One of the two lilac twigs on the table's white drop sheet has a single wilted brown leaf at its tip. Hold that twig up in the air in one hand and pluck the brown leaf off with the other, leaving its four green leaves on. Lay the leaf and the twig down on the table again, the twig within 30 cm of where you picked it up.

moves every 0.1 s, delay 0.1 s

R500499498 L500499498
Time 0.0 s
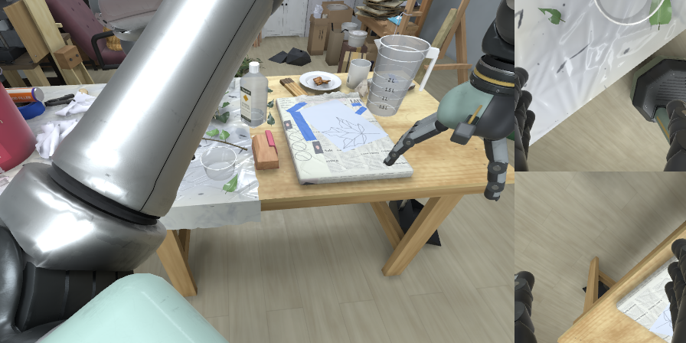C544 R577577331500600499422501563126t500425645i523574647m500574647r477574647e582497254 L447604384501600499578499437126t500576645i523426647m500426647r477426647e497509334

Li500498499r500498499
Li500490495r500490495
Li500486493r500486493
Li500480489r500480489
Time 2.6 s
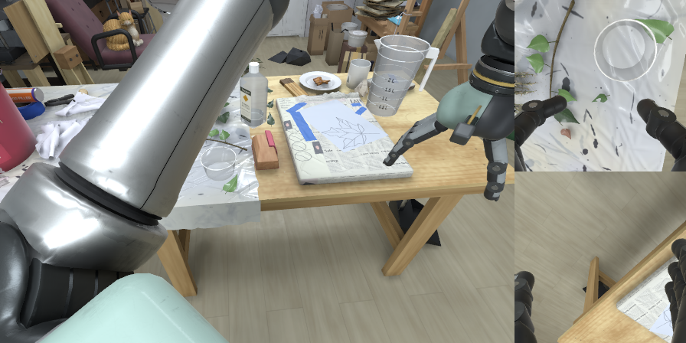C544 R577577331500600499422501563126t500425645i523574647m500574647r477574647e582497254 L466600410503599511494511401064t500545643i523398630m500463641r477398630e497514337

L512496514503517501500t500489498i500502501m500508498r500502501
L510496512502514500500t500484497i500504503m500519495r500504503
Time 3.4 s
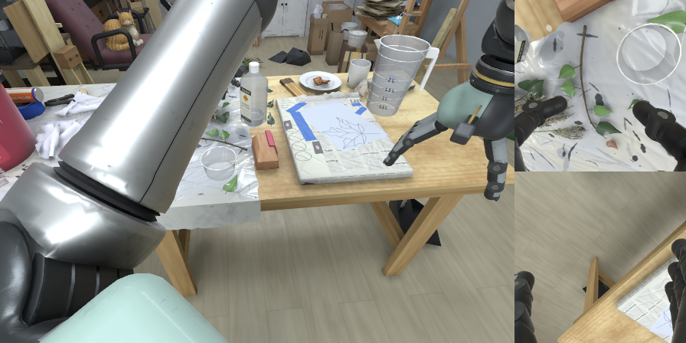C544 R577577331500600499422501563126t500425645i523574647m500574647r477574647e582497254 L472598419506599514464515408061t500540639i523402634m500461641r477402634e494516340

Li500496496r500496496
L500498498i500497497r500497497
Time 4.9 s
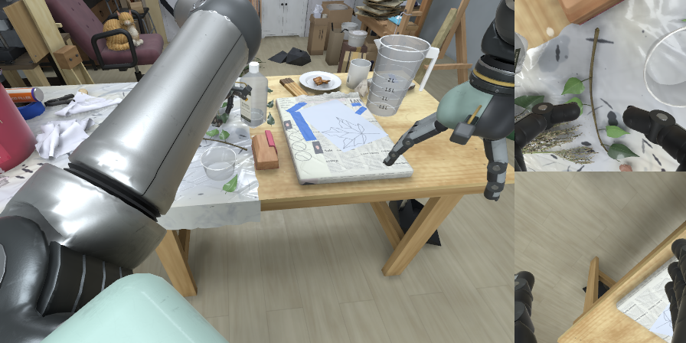C544 R577577331500600499422501563126t500425645i523574647m500574647r477574647e582497254 L476617429506599514463515408034t500528628i523398629m500476631r477398629e490529347

L506535514t500496502m500505500
L505531510t500493501
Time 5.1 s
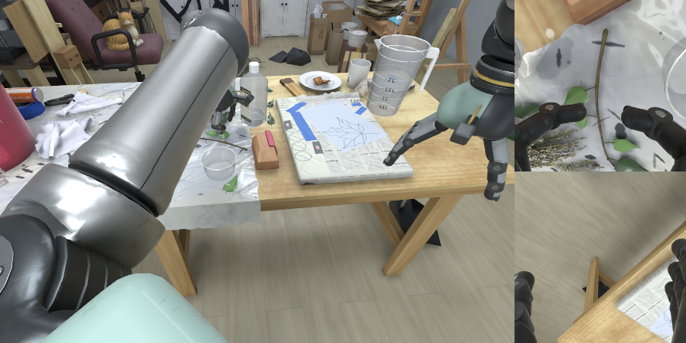C544 R577577331500600499422501563126t500425645i523574647m500574647r477574647e582497254 L477626433506599514463515408029t500527628i523398629m500480631r477398629e485535350

L504528507t500495501
L503524503t500496500
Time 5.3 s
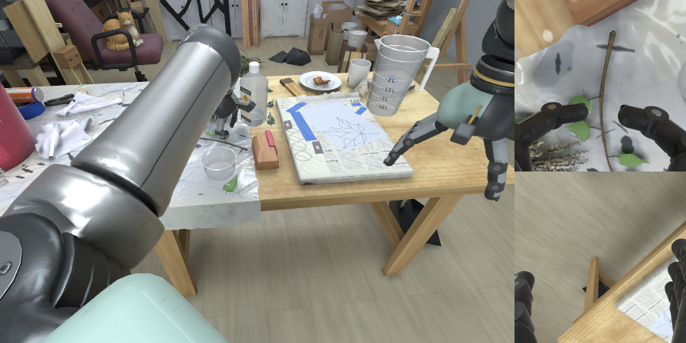C544 R577577331500600499422501563126t500425645i523574647m500574647r477574647e582497254 L478633435506599514463515408024t500524629i523398629m500482631r477398629e482541352

L501517500t500496500
L500508499t500499499i500501501m500503499r500501501
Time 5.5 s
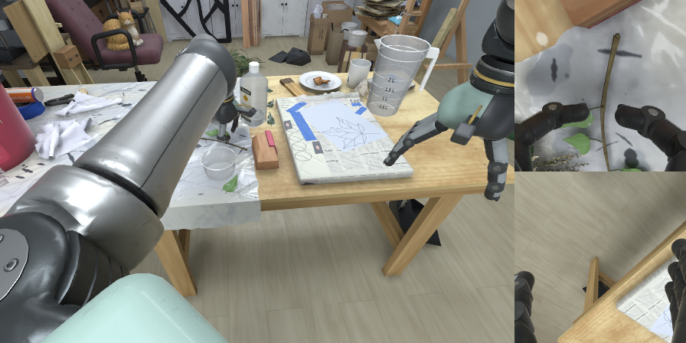C544 R577577331500600499422501563126t500425645i523574647m500574647r477574647e582497254 L478638436506599514463515408021t500522629i523398629m500483631r477398629e480545353

Lt500497498i500504504m500507497r500505504
Lt500500499i500499500m500499500r500499500
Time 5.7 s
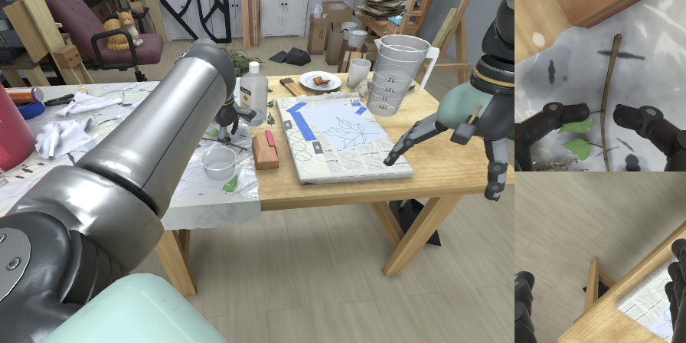C544 R577577331500600499422501563126t500425645i523574647m500574647r477574647e582497254 L478640437506599514463515408019t500520629i523398630m500484630r477398630e480547353

Lt500499500
hold
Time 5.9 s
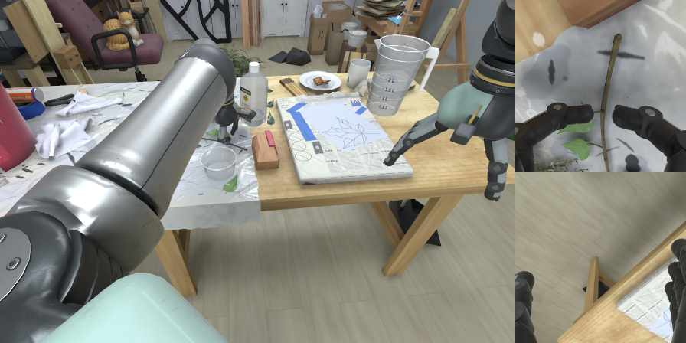C544 R577577331500600499422501563126t500425645i523574647m500574647r477574647e582497254 L478639437506599514463516408016t500520628i523398630m500486629r477399631e480547353

Lm500498501
L501498497
L501498496
